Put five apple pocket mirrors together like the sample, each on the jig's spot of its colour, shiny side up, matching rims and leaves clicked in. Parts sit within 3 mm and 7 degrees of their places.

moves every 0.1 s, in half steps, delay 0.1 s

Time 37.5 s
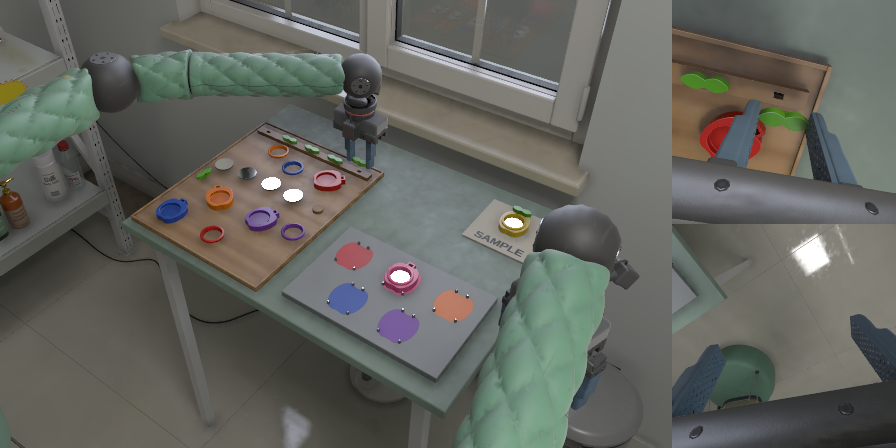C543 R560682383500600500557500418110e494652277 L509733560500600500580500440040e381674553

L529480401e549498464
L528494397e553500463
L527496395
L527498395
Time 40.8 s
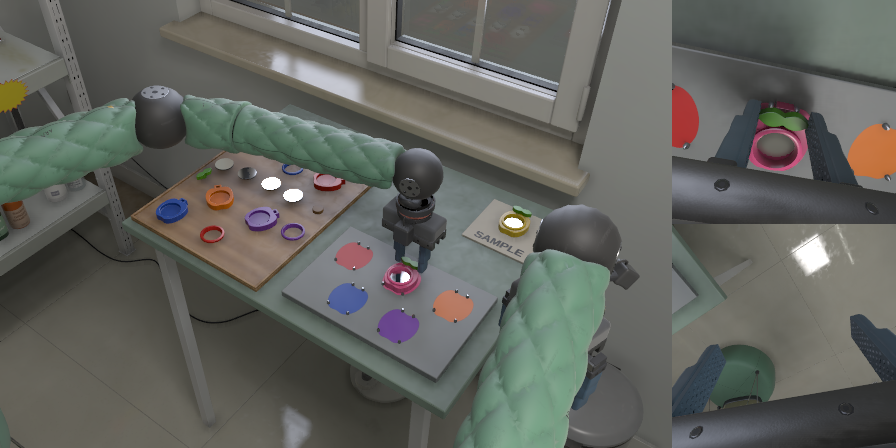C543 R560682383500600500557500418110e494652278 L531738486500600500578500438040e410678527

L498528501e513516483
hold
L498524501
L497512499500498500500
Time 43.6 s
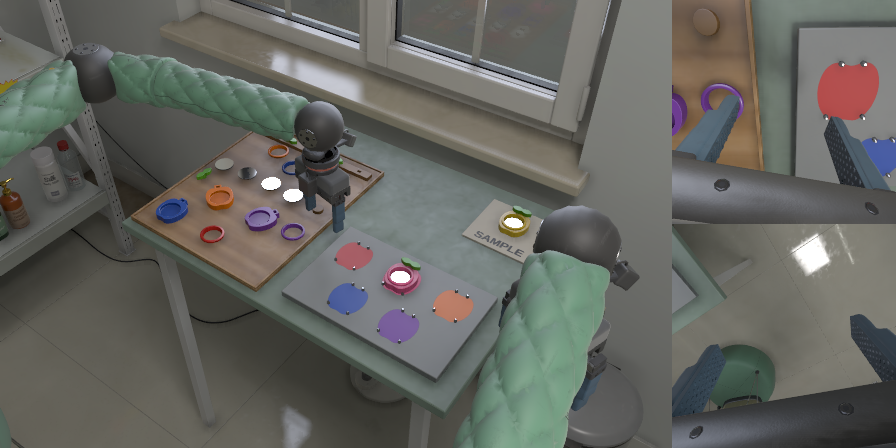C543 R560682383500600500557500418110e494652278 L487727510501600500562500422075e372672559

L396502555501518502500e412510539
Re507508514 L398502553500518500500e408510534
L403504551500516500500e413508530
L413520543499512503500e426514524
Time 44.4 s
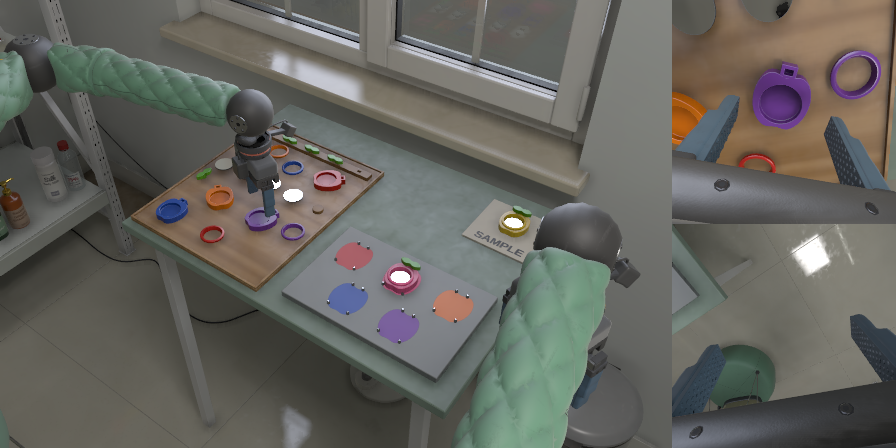C543 R560682383500600500557500418110e494651278 L456733526500600500547500412075e338674572

Le509508497
Re506498511
Le512504498
Re507512514
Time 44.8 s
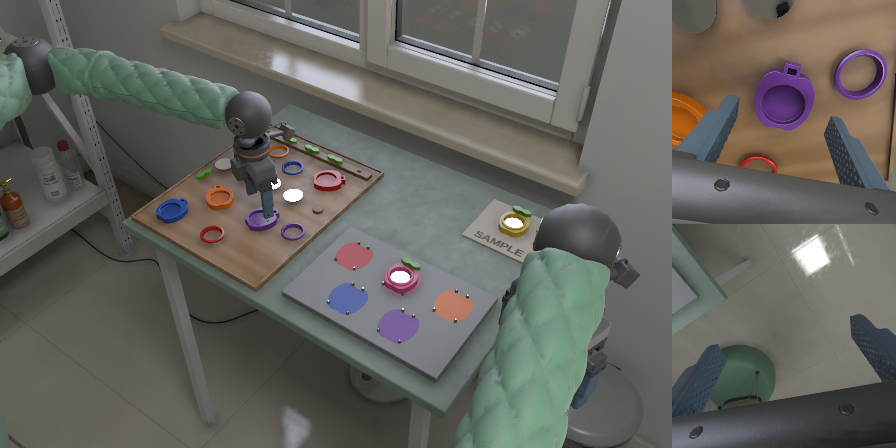C543 R560682383500600500557500418110e494651278 L455734526500600500547500412075e337675572

Re506494513 Le511500496
hold
hold
hold
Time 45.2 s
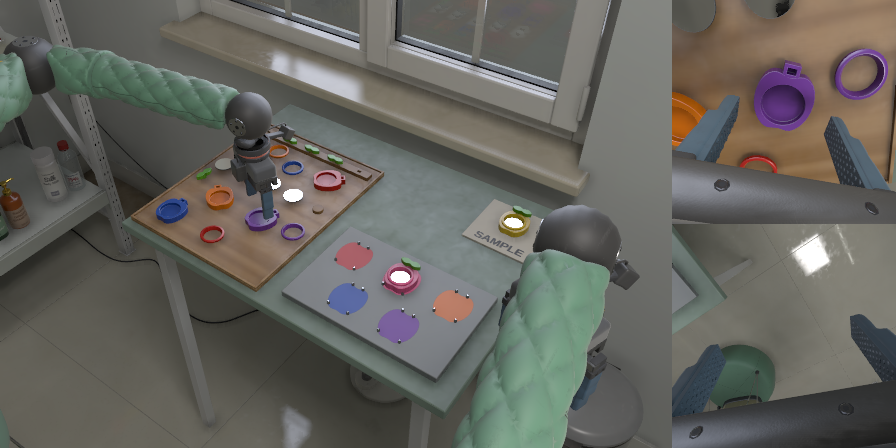C543 R560682383500600500557500418110e494652278 L456734526500600500547500412075e337675572

hold
L498512501
L497526499
L497534499
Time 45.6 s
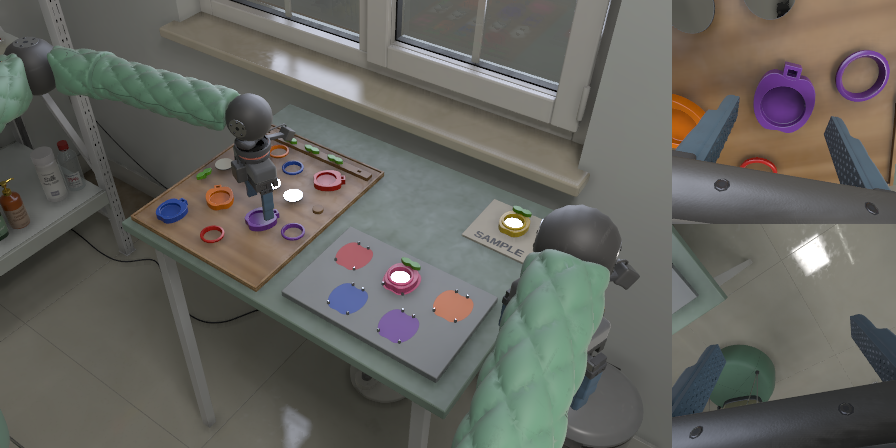C543 R560682383500600500557500418110e494652278 L456735526500600500547500412075e337675572

L498532501
L498526501
L497518499
L497508499
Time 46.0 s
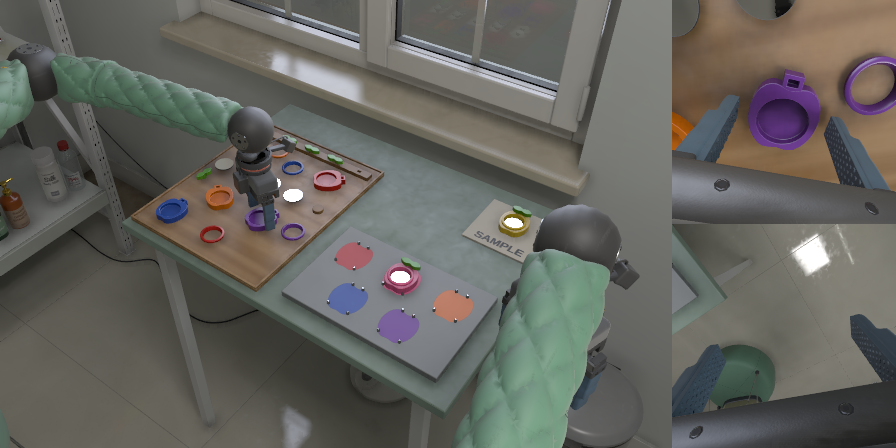C543 R560682383500600500557500418110e494652278 L456742526500600500547500412075e338679572

hold
hold
L498498501500500500479
hold
hold
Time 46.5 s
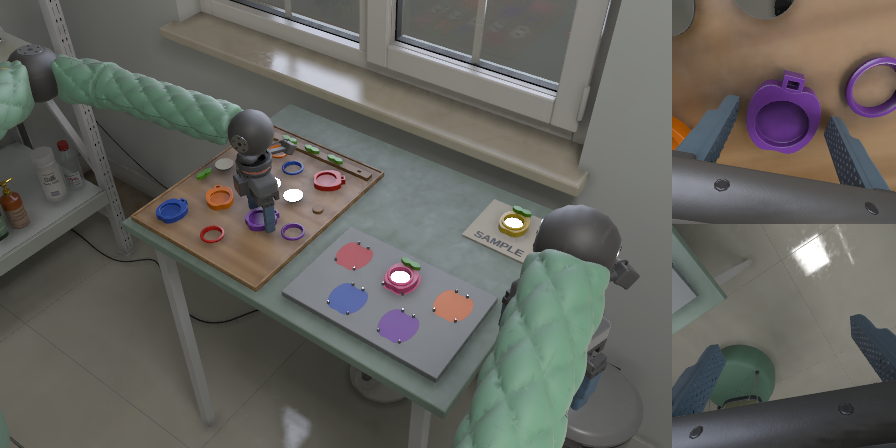C543 R560682383500600500557500418110e494652278 L456743526500600500547500412072e338679572

hold
hold
hold
L499470498
L506444492e521480495
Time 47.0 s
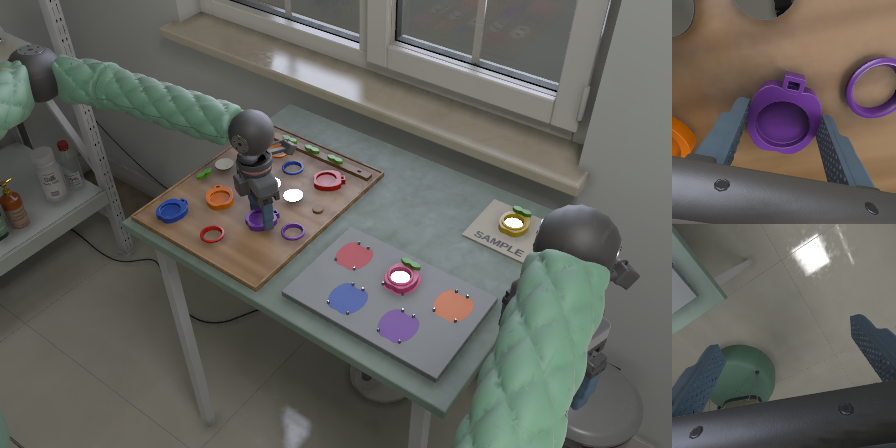C543 R560682383500600500557500418110e494652278 L456743526500600500547500412058e338679572

Re506502513 L524430471500498500500e542470487
L542430449500496500500e566470483
L557454433500492500500e588488474
L569470425500488500500e600496465
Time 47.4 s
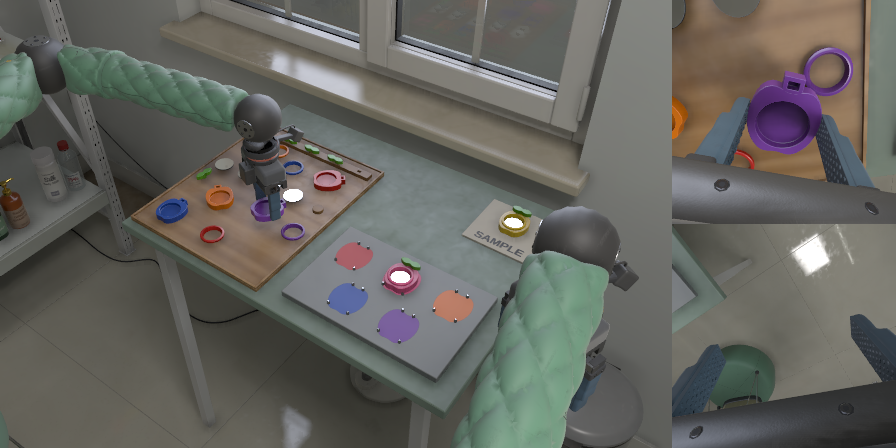C543 R560683383500600500557500418110e494652277 L462729519500600500549500413058e344674570

L569492423500486500500e599504463
Re506502513 L568496421499484498500e599504457
L568498421499482498500e596512454
L568492421499484498500e595502450
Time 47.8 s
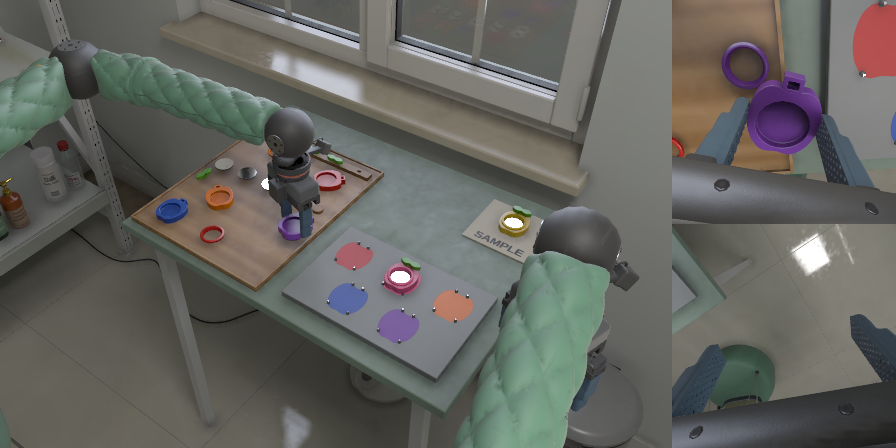C543 R561682383500600500557500418110e494653278 L478728502499600500559500419058e364673563

L567500419500484500500
L572498420502484499500
L572496422501484497500
L570496421499484498500e589504433
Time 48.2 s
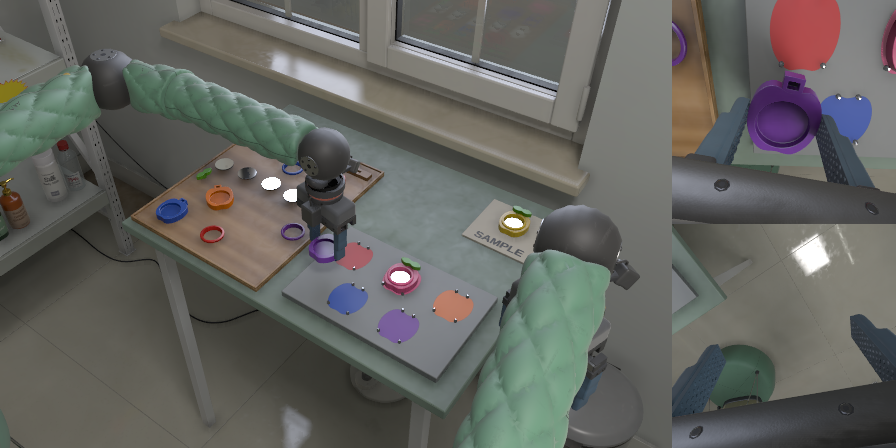C543 R561682383500600500557500418110e494652278 L493727485499600500568501427058e383672553

L570496421499484498500
L568496421499484498500
L568498421499486498500
L566502422500486500500e580510415
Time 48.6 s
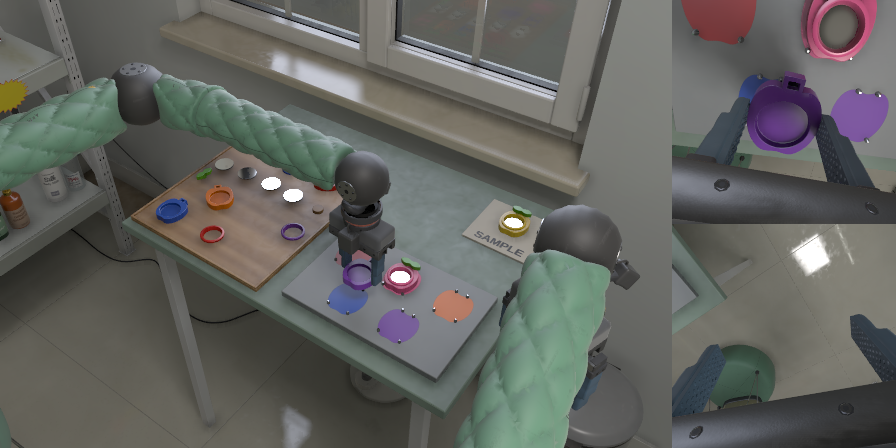C543 R561682383500600500557500418110e494652278 L508727468500600500576500435058e400672539

L562512430500490500500e571512418
L553524439501494497500e559520426
L533532461e539524448
L515526482499498498500
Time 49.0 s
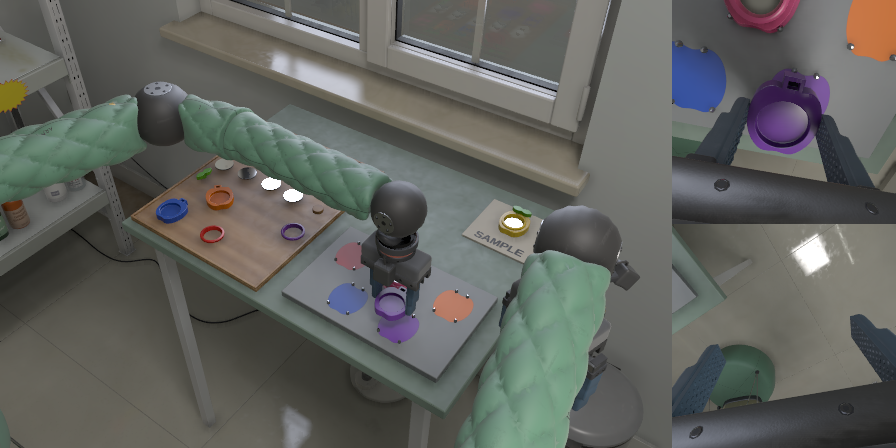C543 R561682383500600500557500418110e494651278 L521732454500600500580501440058e413674524

L501514497
hold
hold
hold
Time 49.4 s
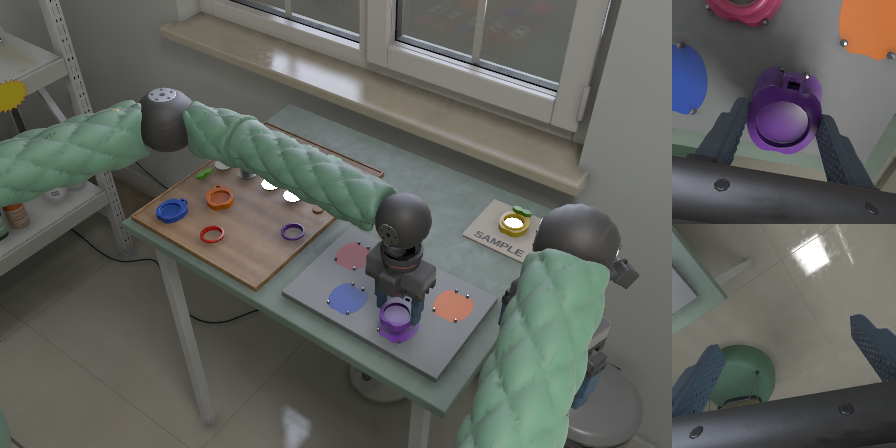C543 R560682383500600500557500418110e494652278 L522735453500600500581500441058e415676521

L499502498500502500500
L499508498500504500500
L499516498
L498522501
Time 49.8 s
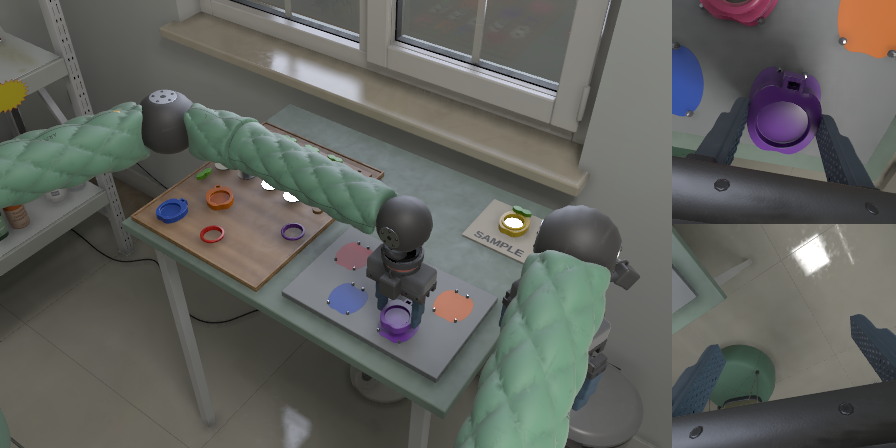C543 R561682383500600500557500418110e494652278 L523736452500600500580500439058e415676521

L498522501
L498516501
L497506499
hold
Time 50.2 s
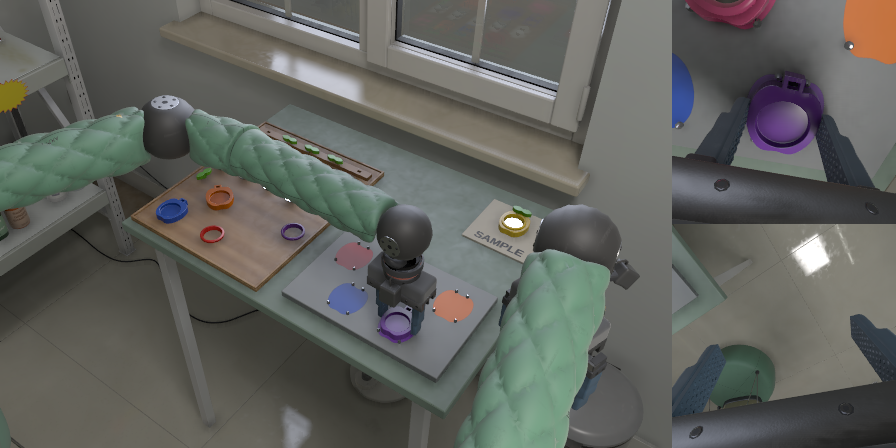C543 R560682383500600500557500418110e494652278 L523741452500600500579500439058e415679521

hold
L497498499500500500510
L497498499500500500508
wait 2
L495482504
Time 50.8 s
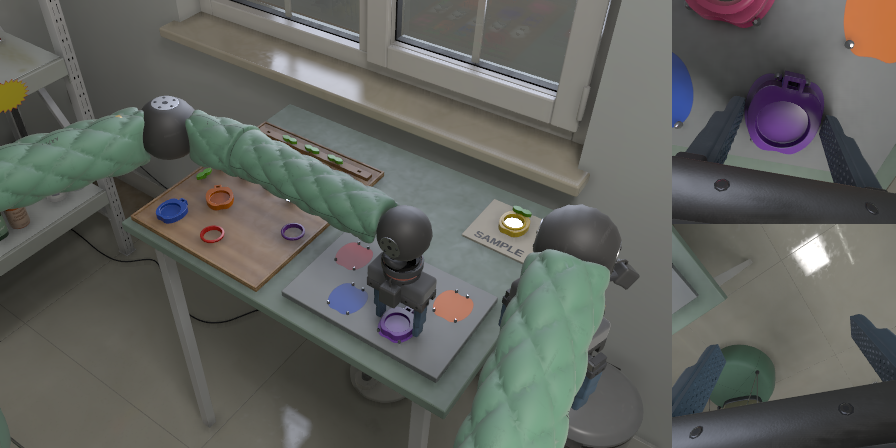C543 R560682383500600500557500418110e494652278 L523741452500600500579500439066e416679520

L493454509
L482436527500502500500e490472514
L467436556500506500500
L454452582500510500500
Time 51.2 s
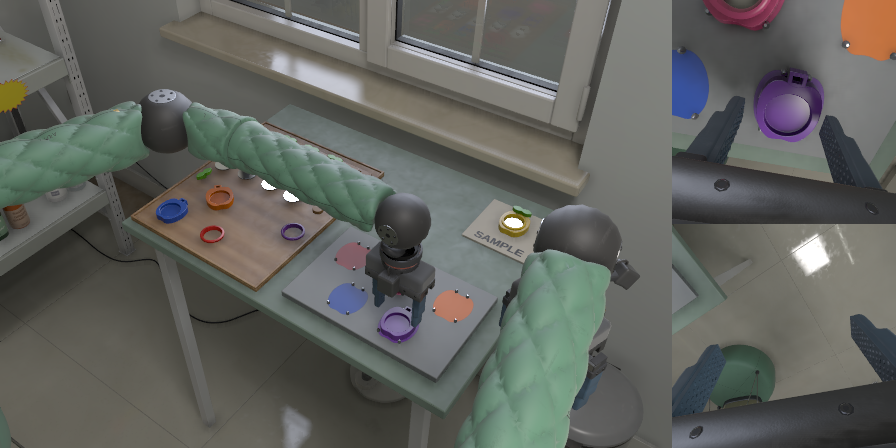C543 R561682383500600500557500418110e494652278 L521734455500600500579500439066e414675523

L447472591500514500500
L442488596500518500500e443502560
L442496596500522500500e440502559
Re506502511 L445496598500524500500e440504553
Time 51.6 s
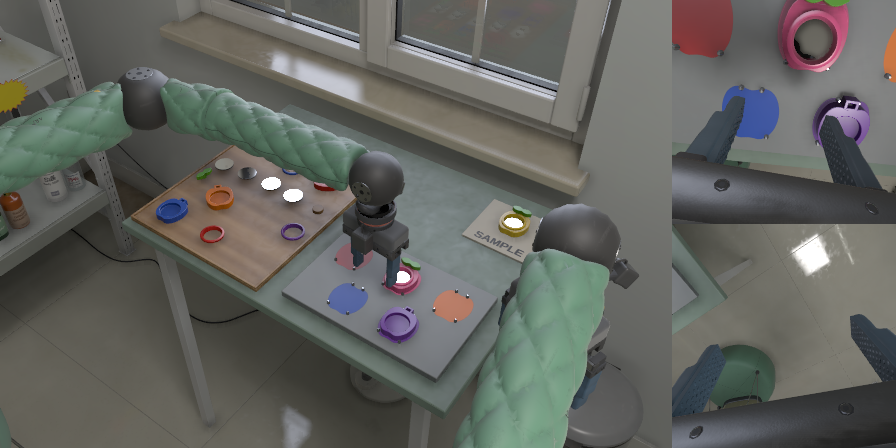C543 R560682383500600500557500418110e494652278 L511728473500600500573500431066e401673537

L444500596500524500500e439512551
L445494598500522500500e435504550
L442500594501522502500e437504545
L444498596501522502500
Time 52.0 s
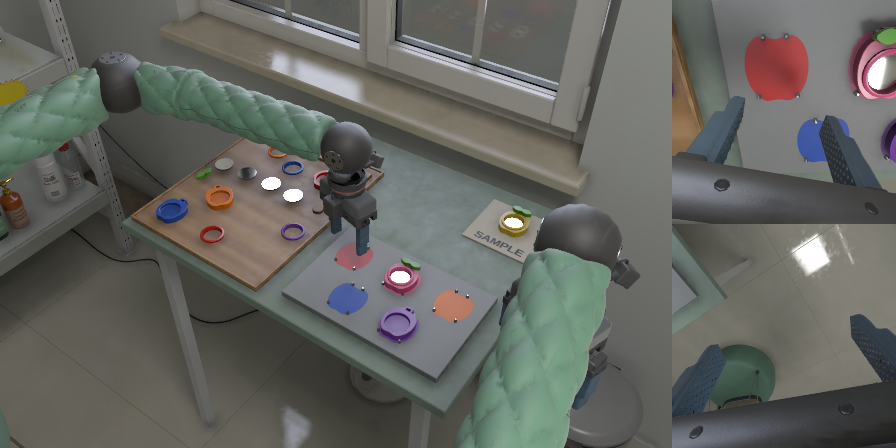C543 R560682383500600500557500418110e494651278 L500727493501600500560500420066e386672550

L445494598500524500500
L444496596500522500500
L442498596500522500500e439504532
Re506496511 L443498598500522500500e438500528
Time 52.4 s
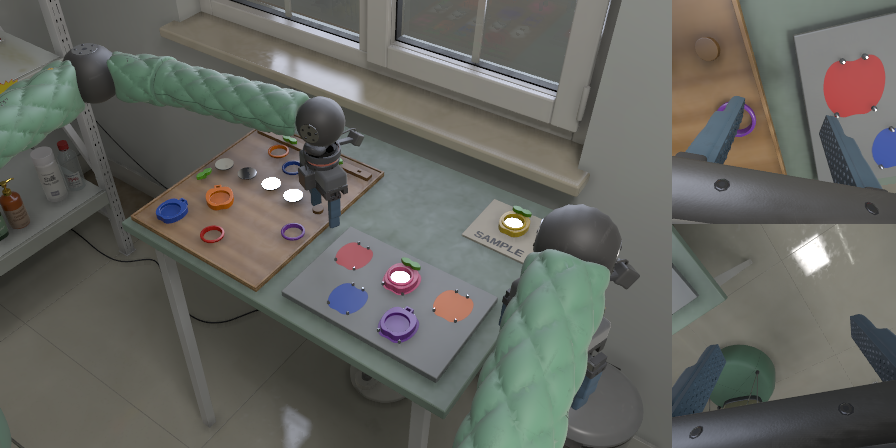C543 R560682383500600500557500418110e494652278 L488727514500600500545500411066e370673560

L444498596500520500500e443500526
L446508593501518502500
L452508587500512500500
L462518566500506500500
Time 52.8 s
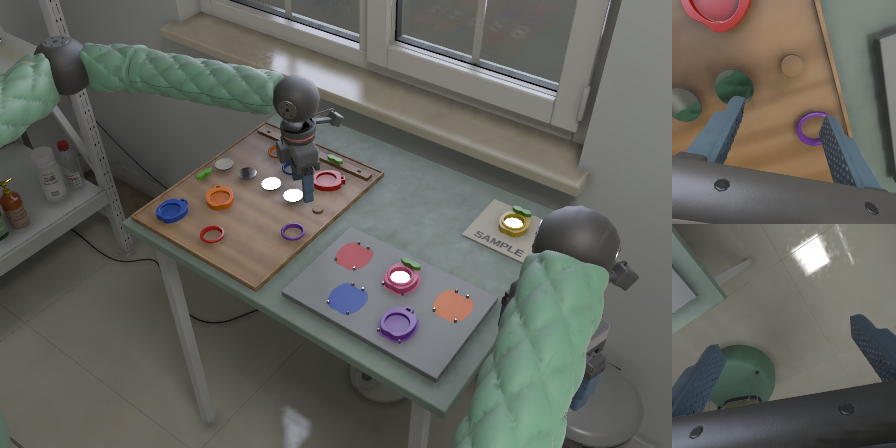C543 R560682383500600500557500418110e494652278 L477728534500600500531500405066e354672567

L474524541
L489520517
L495510504
hold
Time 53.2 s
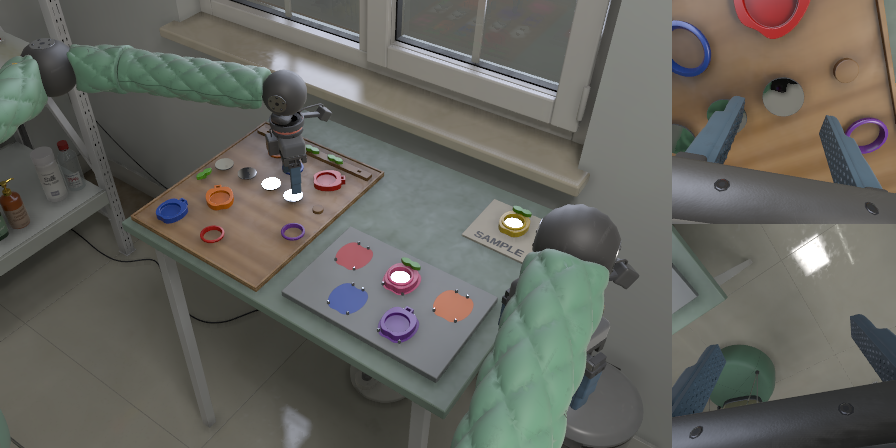C543 R560682383500600500557500418110e494652278 L471733544500600500529500404066e347675570

hold
hold
L498510501500500500492
L498524501
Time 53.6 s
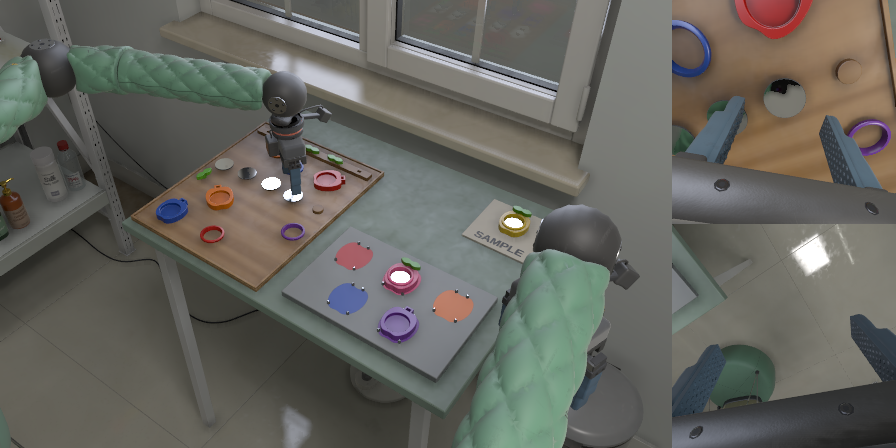C543 R560682383500600500557500418110e494652278 L471733544500600500529500404066e347675570

L498532501
L498532501
L497526499
L497518499
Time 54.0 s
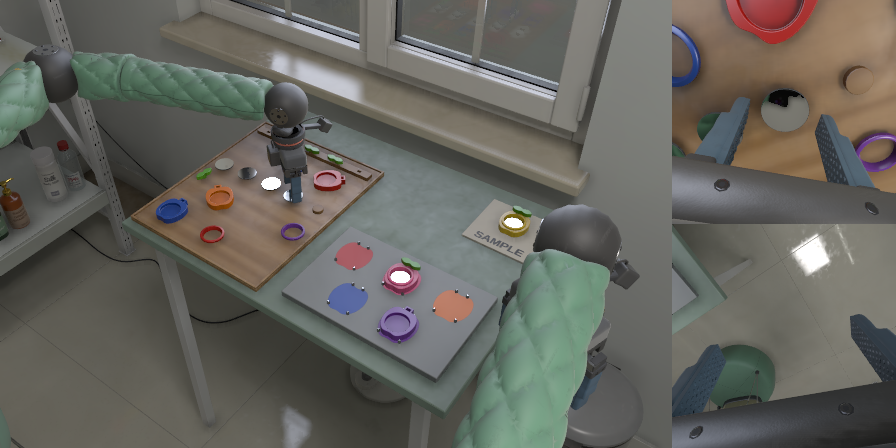C543 R561682383500600500557500418110e494652278 L471740544500600500529500404058e347678570

L497508499
hold
hold
L498498501500500500480
hold
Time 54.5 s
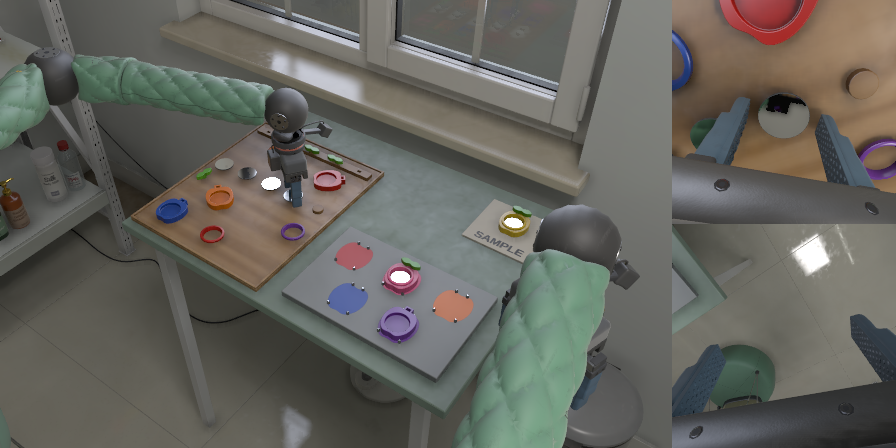C543 R560682383500600500557500418110e494652278 L471742544500600500529500404058e347680569

hold
hold
hold
hold
L501468496
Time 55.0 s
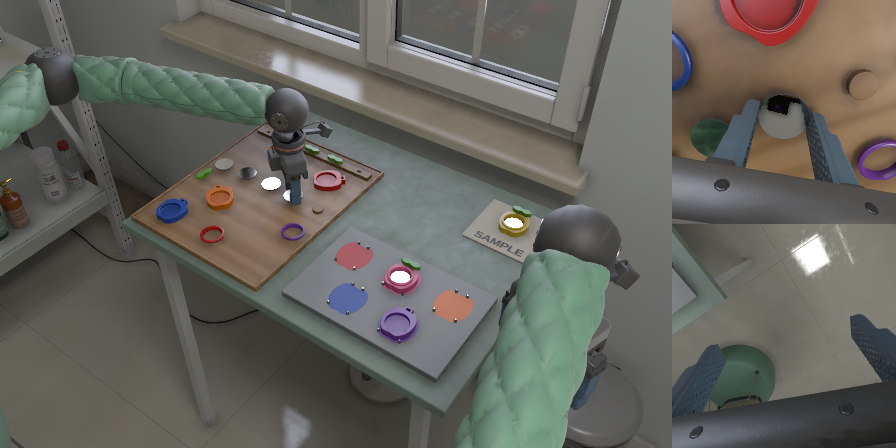C543 R560682383500600500557500418110e494652278 L472742544500600500529500404042e347680569

L505440485e523474494
Re506502513 L520426459
L533434436
L543454417
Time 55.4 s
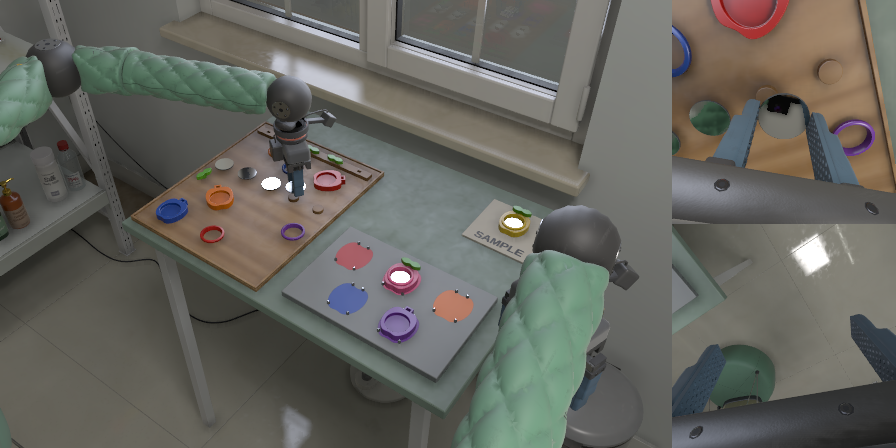C543 R560682383500600500557500418110e494653278 L475731538500600500529500404042e350675569

L547482405
L552494399
L552496401
L551496402e584504456
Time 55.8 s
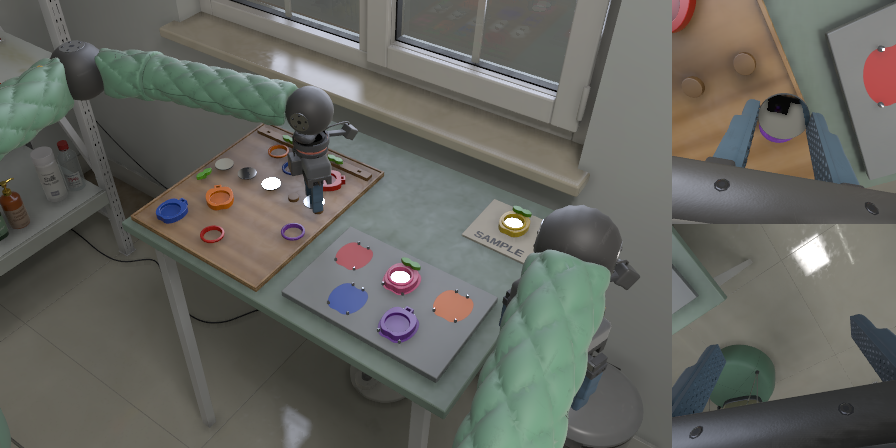C543 R561682383500600500557500418110e494652278 L485728518499600500529500404042e364673563

Re509506514 L550496400e587502451
L551496402e585504447
Re506496513 L552498399
L551500402
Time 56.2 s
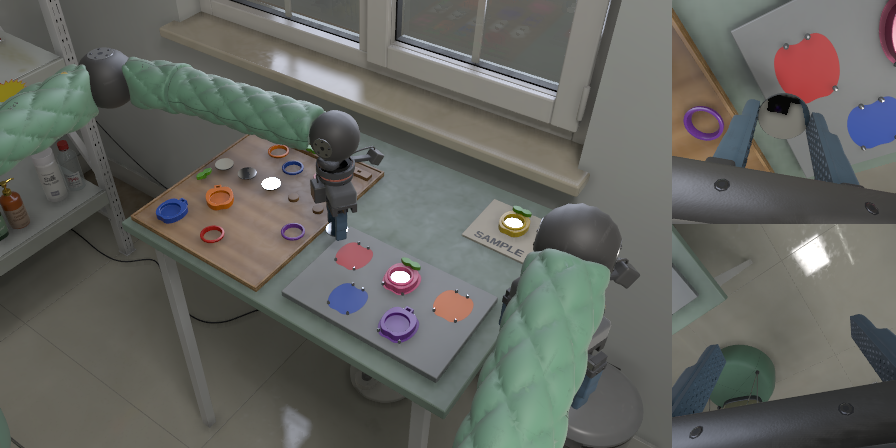C543 R560682383500600500557500418110e494653278 L497727497500600500529500404042e381672554

L551494402
L552496399
L551498402e581504427
L550498400
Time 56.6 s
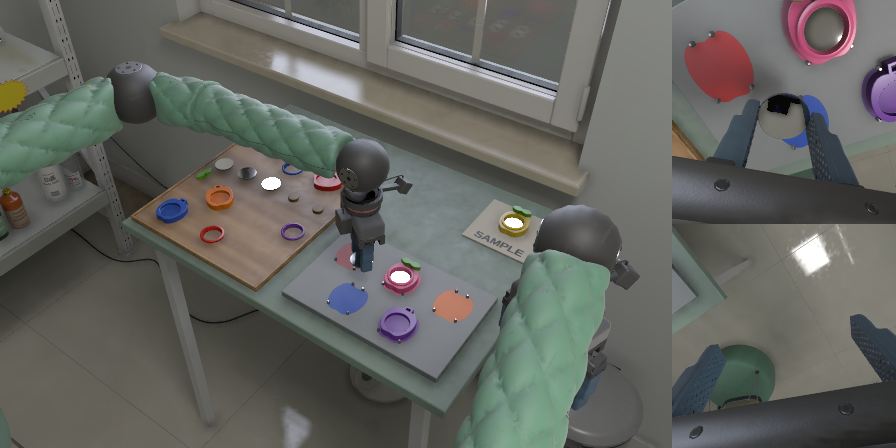C543 R560682383500600500557500418110e494652278 L509728476499600500529500404042e397673541

L549500404
L547512410
L539526423e559524426
L523532452e539524448
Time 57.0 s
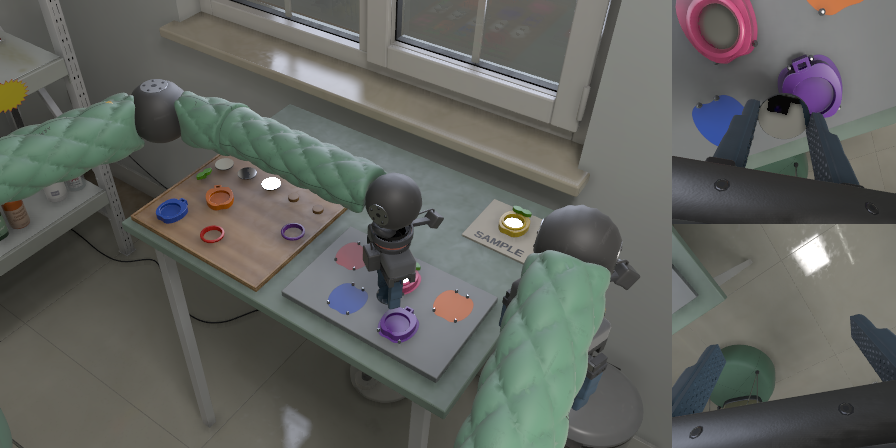C543 R561682383500600500557500418110e494653278 L519730456499600500529500404042e411674526

L509528476e523518469
L501518496e511518483
hold
hold
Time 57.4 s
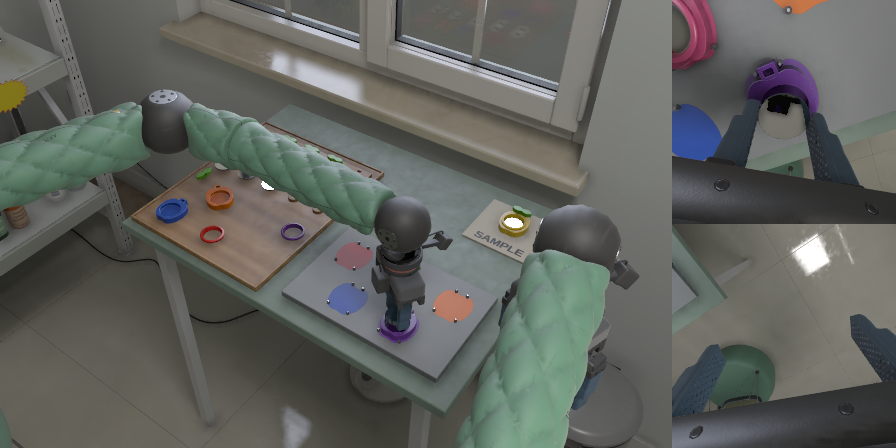C543 R560682383500600500557500418110e494652278 L522735451500600500529500404042e415676521

hold
L497504499
L497510499
L496514501
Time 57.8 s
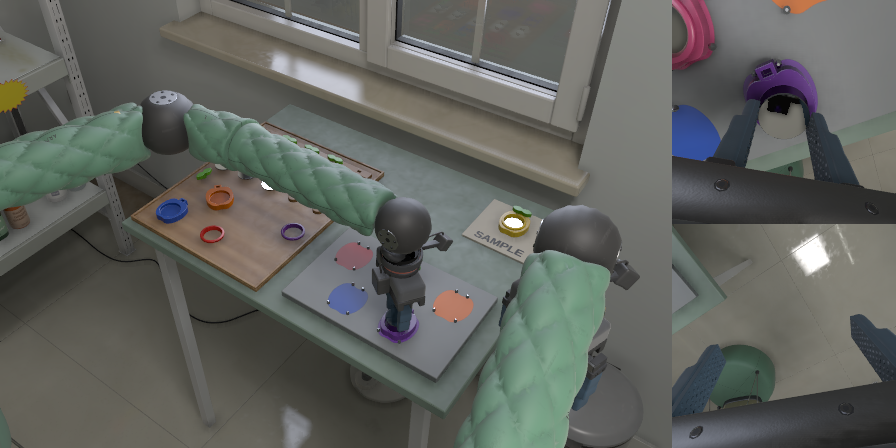C543 R560682383500600500557500418110e494652278 L522736451500600500529500404042e416677521

L496512501
L498506501
L497500499
hold
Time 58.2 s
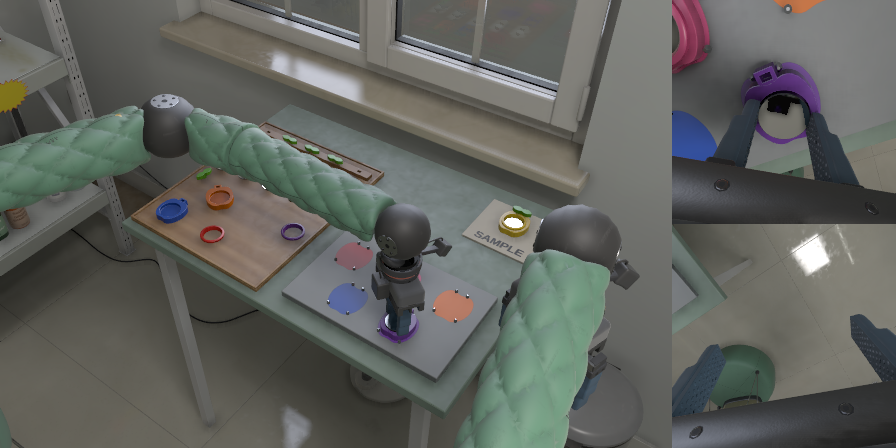C543 R560682383500600500557500418110e494652278 L522739451500600500529500404042e416678521

hold
L498496501500500500523
hold
hold
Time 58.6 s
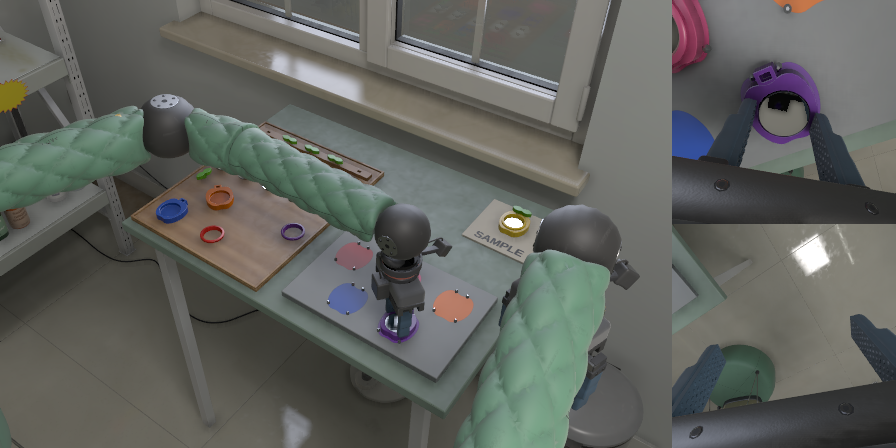C543 R560682383500600500557500418110e494652278 L522739451500600500529500404059e416679521

hold
L496492501
L492472507
L483450519499502498500
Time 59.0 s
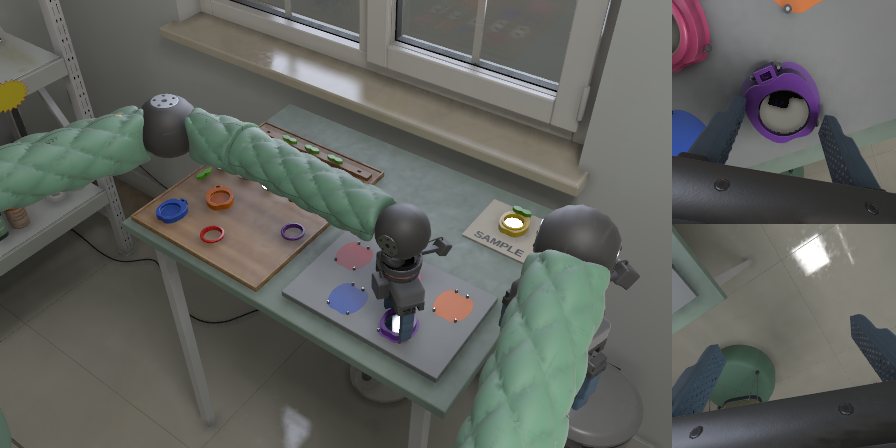C543 R561682383500600500557500418110e494652278 L522738451500600500529500404065e416678521

L466442543499504498500
Re506504511 L447450567500506500500e459480552
L435470582500510500500e444488564
L432486585500512500500e441498563
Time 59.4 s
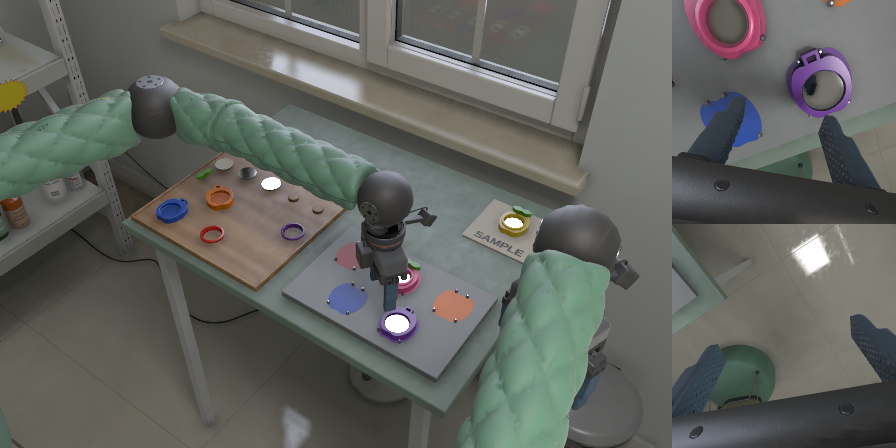C543 R560682383500600500557500418110e494652278 L514728462500600500525500403065e409674529

L433494587501514502500
L432496585501514502500
L431498588500514500500
L432498589498514501500e429504557
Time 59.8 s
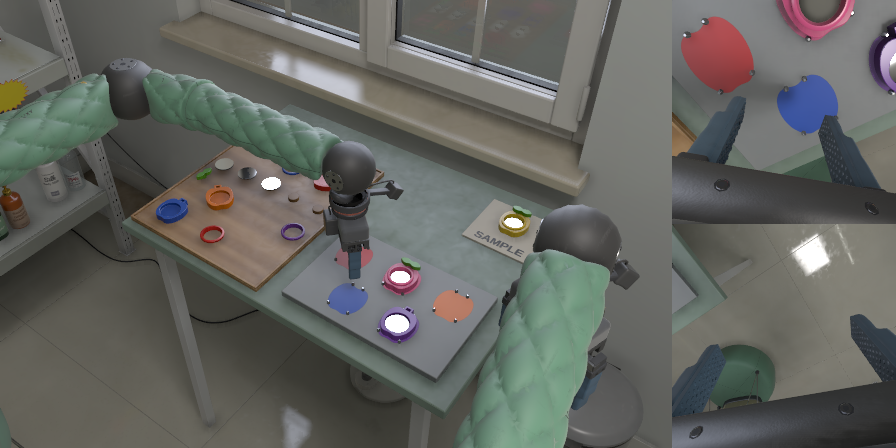C543 R561682383500600500557500418110e494652278 L500727480500600500516500401065e394673544

L431498588499514503500
L432496585501514502500
L432498585500514500500
L431502588500514500500e425508541
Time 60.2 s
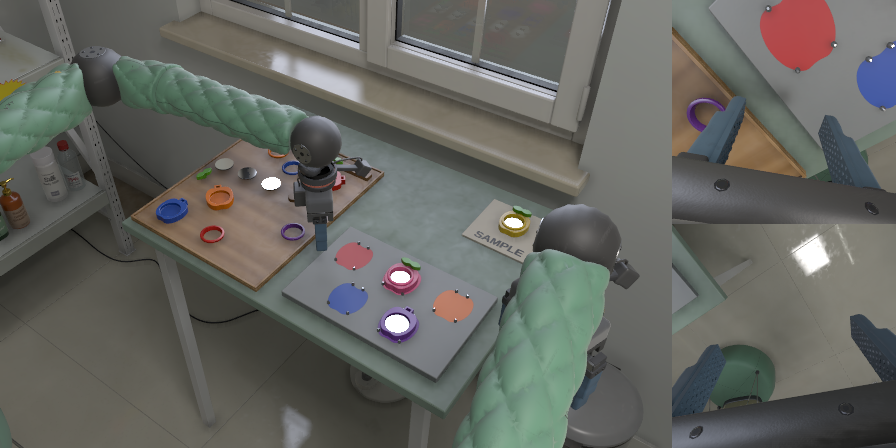C543 R560682383500600500557500418110e494653278 L486727498500600500505500400065e376673557

L436508584500512500500e430508535
L445514572500508500500e442508527
L461524547e465520514
Re506502513 L481524524e489518504
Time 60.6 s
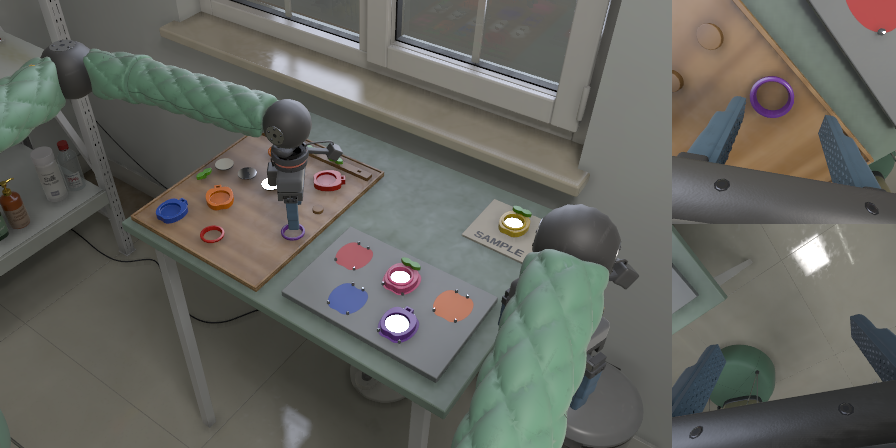C543 R560682383500600500557500418110e494652278 L474730515500600500498500400065e359674565

L492516507e502510499
Le509512495
Re506496513
hold
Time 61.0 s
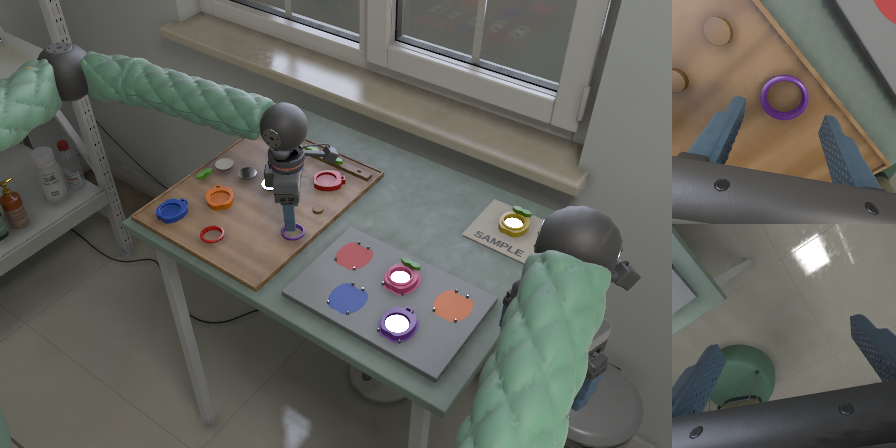C543 R561682383500600500557500418110e494652278 L473733516500600500498500400065e356676567

hold
hold
hold
hold
L499498498
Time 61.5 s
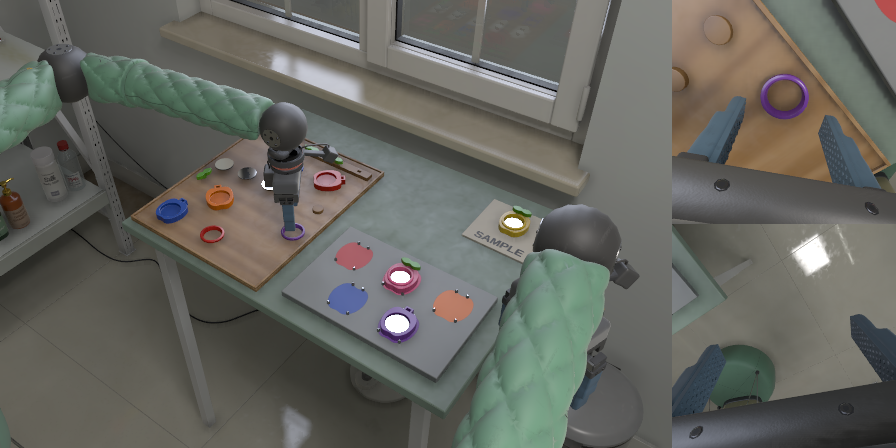C543 R560682383500600500557500418110e494652278 L472733516500600500498500400065e356676567

hold
hold
hold
L496516501e509504497
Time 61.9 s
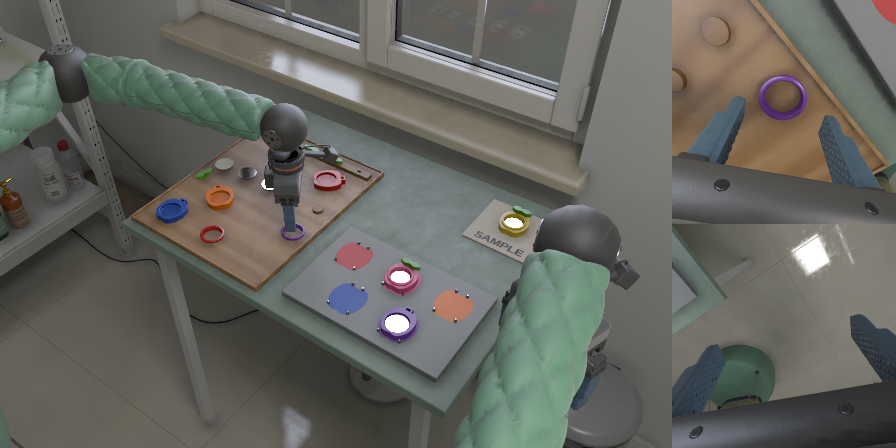C543 R560682383500600500557500418110e494652278 L473733516500600500498500400065e356677566

Re506502513 L496534501e511514494
L498538501
L497530499
L496530499
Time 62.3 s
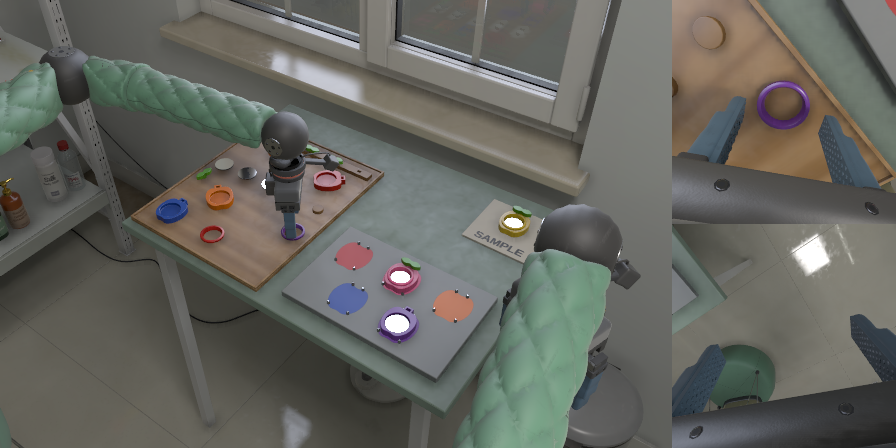C543 R561682383500600500557500418110e494652278 L473739516500600500498500400065e356678566

L498518501
L498508501
hold
hold
